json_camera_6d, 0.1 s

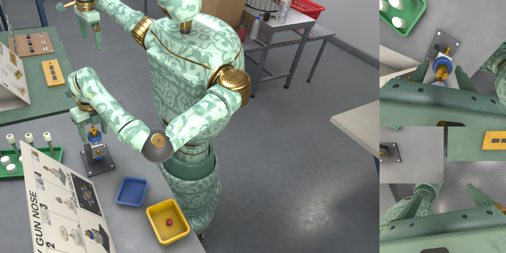R -379 -331 1088, -8 75 66, -65 -54 53, 110. L -326 27 965, -9 75 66, 73 -40 56, 64. Base. Camera 821, 9 -74 -66
{"right": {"position": [-0.379, -0.331, 1.088], "rotation": [-0.754, 0.388, -0.530, -0.652, -0.540, 0.532], "gripper": 0.110}, "left": {"position": [-0.326, 0.027, 0.965], "rotation": [-0.678, -0.529, 0.510, 0.729, -0.400, 0.556], "gripper": 0.064}, "base": [0.000, 0.000, 0.000]}

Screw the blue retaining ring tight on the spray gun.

{"right": {"position": [-0.379, -0.331, 1.088], "rotation": [-0.754, 0.388, -0.530, -0.652, -0.540, 0.532], "gripper": 0.110}, "left": {"position": [-0.325, 0.023, 0.961], "rotation": [-0.676, -0.531, 0.511, 0.731, -0.398, 0.554], "gripper": 0.064}, "base": [0.000, 0.000, 0.000]}
